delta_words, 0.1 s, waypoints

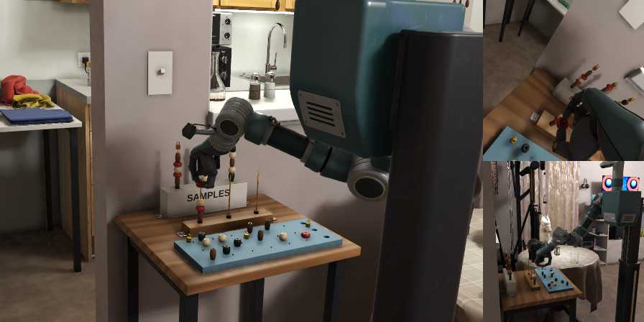R -75 435 1337, -2 100 4, -53 -5 85, 8, tips 18 30 107, 18 62 108, 6 44 64, -10 41 58, -21 41 52. Base. Camera 574, 1 26 96, 100 -5 0

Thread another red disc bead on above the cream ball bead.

R up 24 away 35 ccw 3 close 8t500502499i500496498m500500500r500500500l500500500 B500499500
